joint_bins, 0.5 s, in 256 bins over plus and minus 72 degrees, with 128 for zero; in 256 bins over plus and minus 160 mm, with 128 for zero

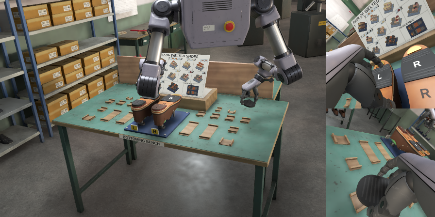R joints -20 23 112 63 -91 -87, 238 -252 110, -5 7 -100, -10 99 8, 44, tips 15 6 124, 24 86 125, 5 44 65, -12 41 59, -27 38 53. L joints -38 15 135 10 -50 0, 306 289 219, 16 0 -99, -97 18 -15, 52, tips 14 -1 124, 25 -92 126, 5 -44 74, -11 -40 66, -27 -38 59. Torso joints 662. Base. Camera -1419 278 837, 92 -2 -40, -5 -100 -7

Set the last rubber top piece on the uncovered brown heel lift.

128 121 143 107 149 191 77 128 128 128 128 128 128 128 128 128 128 128 128 128 128 128 128 128 128 128 128 128 138 128 128 128 128 128 128 128 128 128 128 128 128 128 128 128 128 128 128 128
